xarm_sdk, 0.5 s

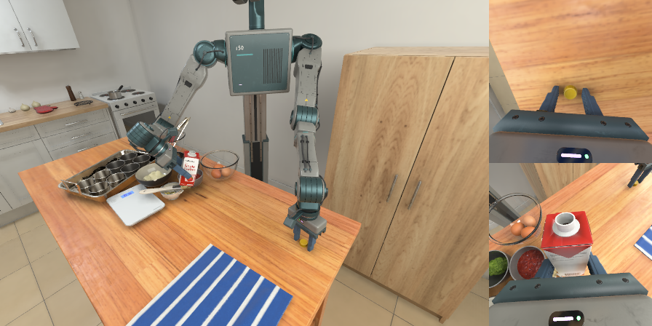R 485 -335 1058, -9 59 -80, 99 17 1, 55. L 744 50 912, 0 1 -100, -84 -55 -1, 45. Camera 1231 -158 1504, -87 5 -50, 8 100 -4
right.set_servo_cartesian([485.3, -335.1, 1057.6, 179.2, -36.6, 100.0])
right.set_gripper_position(425)
left.set_servo_cartesian([743.7, 49.8, 912.3, -179.7, 0.2, -56.9])
left.set_gripper_position(347)

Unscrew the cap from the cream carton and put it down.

right.set_servo_cartesian([392.7, -386.5, 1062.1, 179.5, -23.3, 119.9])
right.set_gripper_position(399)
left.set_servo_cartesian([743.9, 50.0, 916.4, -179.7, 0.1, -56.9])
left.set_gripper_position(352)
